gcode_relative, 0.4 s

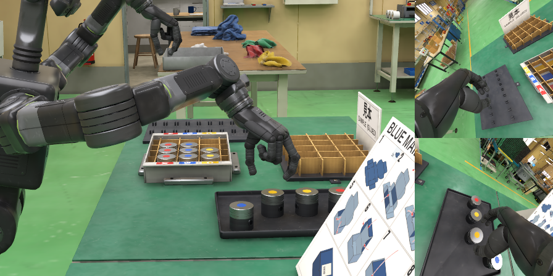R 574 -334 86, 2 -1 -100, 84 -54 2, 58, tips 15 10 124, 24 83 125, 6 83 126, -10 40 66, -21 39 60. L 441 334 258, 0 0 -100, -100 1 0, 13, tips 15 -32 124, 23 -61 125, 6 -61 125, -10 -40 65, -21 -39 60. Base. Camera 233 -1532 486, 17 95 -26, 98 -18 -2

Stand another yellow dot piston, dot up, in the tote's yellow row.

T1 G91 G1 X2.0 Y-6.5 Z-10.0 A0.3 B0.3 C-1.0 S58.5
T2 G91 G1 X0.1 Y-0.3 Z0.1
